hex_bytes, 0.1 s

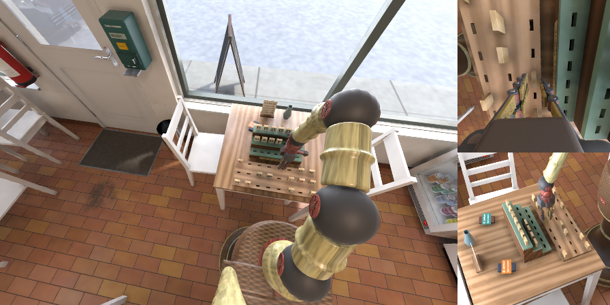R 329 940 463, -1 100 -1, 17 1 98, 26. Base. Camera 1757, 0 86 51, 100 0 0

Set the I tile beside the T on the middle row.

7FD7FE81E800800800FFB800800800
